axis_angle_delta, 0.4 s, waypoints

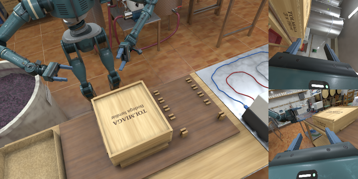R 460 -162 185, 50 86 -13, 86 -51 0, 80. L 532 126 197, 78 -62 0, 0 0 100, 80. Base. Camera 1290 -36 876, -61 18 -77, 39 92 -9

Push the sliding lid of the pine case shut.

right position: 0.1 0.0 0.0; rotation: 0.16 0.93 -0.33 0.1
left position: -0.2 0.1 0.2; rotation: -0.55 -0.74 -0.38 0.3
base: 0.0 0.0 0.0
